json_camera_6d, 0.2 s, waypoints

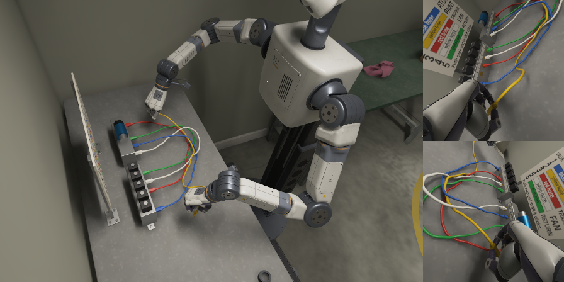R -258 -120 1315, -32 51 80, -22 78 -58, 2, tips 19 34 106, 18 57 107, 7 45 62, -10 43 56, -22 42 51. L -54 249 1028, -9 79 61, 92 30 -26, 3, tips 18 -34 106, 19 -58 107, 6 -46 62, -10 -43 56, -22 -42 50. Base. Camera 1026, 9 -64 -76
{"right": {"position": [-0.258, -0.120, 1.315], "rotation": [0.922, 0.363, 0.135, -0.224, 0.783, -0.581], "gripper": 0.002, "thumb": [0.019, 0.034, 0.106], "index": [0.018, 0.057, 0.107], "middle": [0.007, 0.045, 0.062], "ring": [-0.010, 0.043, 0.056], "little": [-0.022, 0.042, 0.051]}, "left": {"position": [-0.054, 0.249, 1.028], "rotation": [0.392, -0.531, 0.751, 0.916, 0.304, -0.263], "gripper": 0.003, "thumb": [0.018, -0.034, 0.106], "index": [0.019, -0.058, 0.107], "middle": [0.006, -0.046, 0.062], "ring": [-0.010, -0.043, 0.056], "little": [-0.022, -0.042, 0.050]}, "base": [0.000, 0.000, 0.000]}

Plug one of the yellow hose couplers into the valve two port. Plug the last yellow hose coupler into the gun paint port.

{"right": {"position": [-0.270, -0.111, 1.305], "rotation": [0.935, 0.255, 0.246, -0.069, 0.812, -0.580], "gripper": 0.000, "thumb": [0.020, 0.050, 0.096], "index": [0.022, 0.041, 0.097], "middle": [0.007, 0.045, 0.063], "ring": [-0.010, 0.042, 0.056], "little": [-0.022, 0.042, 0.051]}, "left": {"position": [-0.075, 0.237, 1.035], "rotation": [0.530, -0.448, 0.720, 0.838, 0.408, -0.362], "gripper": 0.000, "thumb": [0.019, -0.049, 0.097], "index": [0.021, -0.045, 0.100], "middle": [0.006, -0.045, 0.062], "ring": [-0.010, -0.044, 0.056], "little": [-0.022, -0.042, 0.050]}, "base": [0.000, 0.000, 0.000]}
